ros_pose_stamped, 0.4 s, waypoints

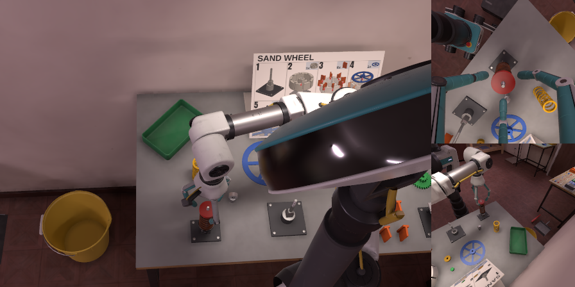R 373 -22 187, 0 0 -100, 99 -15 0, 61, tips 0 -37 199, 32 19 199, -32 19 199. Base. Camera -70 229 1415, 44 -25 -87, -40 -91 6
pose: {position: {x: 0.3728, y: -0.0218, z: 0.1868}, orientation: {x: 0.759, y: 0.651, z: 0.000, w: 0.002}}
gripper: {position: 0.0614}
thumb: {thumb_x: 0.0000, thumb_y: -0.0371, thumb_z: 0.1990}
index: {index_x: 0.0318, index_y: 0.0187, index_z: 0.1993}
middle: {middle_x: -0.0322, middle_y: 0.0187, middle_z: 0.1994}
base: {forward: 0.0000, left: 0.0000, turn_left: 0.000}

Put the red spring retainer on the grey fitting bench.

pose: {position: {x: 0.3728, y: -0.0218, z: 0.1788}, orientation: {x: 0.760, y: 0.650, z: 0.001, w: 0.000}}
gripper: {position: 0.0616}
thumb: {thumb_x: 0.0000, thumb_y: -0.0373, thumb_z: 0.1990}
index: {index_x: 0.0324, index_y: 0.0181, index_z: 0.1993}
middle: {middle_x: -0.0318, middle_y: 0.0186, middle_z: 0.1994}
base: {forward: 0.0000, left: -0.0001, turn_left: 0.000}
